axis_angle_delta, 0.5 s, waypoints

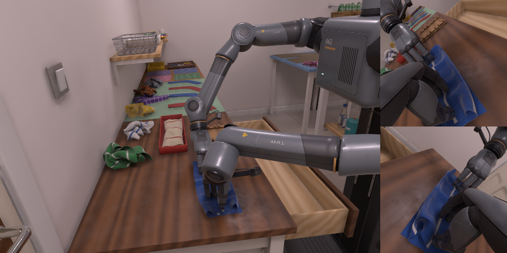R 567 17 818, 0 -1 -100, -8 100 -1, 34, tips 17 20 123, 26 70 124, 6 72 124, -15 75 122. L 552 196 818, 0 1 -100, -6 100 1, 32, tips 17 -21 123, 26 -69 124, 6 -71 124, -15 -70 121. Base. Camera 632 783 1325, -1 -91 -41, -100 5 -8

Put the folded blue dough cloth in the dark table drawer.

right position: 0.1 -0.8 -0.3; rotation: -0.56 0.72 0.41 0.1; gripper: 3.7; thumb: 0.1 0.6 -0.1; index: 0.1 0.7 0.0; middle: 0.0 0.2 0.1; ring: 0.0 -0.3 -0.1
left position: 0.0 0.7 -0.4; rotation: 0.20 0.94 0.27 0.3; gripper: 4.5; thumb: 0.0 -0.3 -0.1; index: 0.1 -1.1 0.0; middle: 0.0 -1.0 0.0; ring: -0.1 -0.5 -0.1
base: 0.0 0.0 0.0
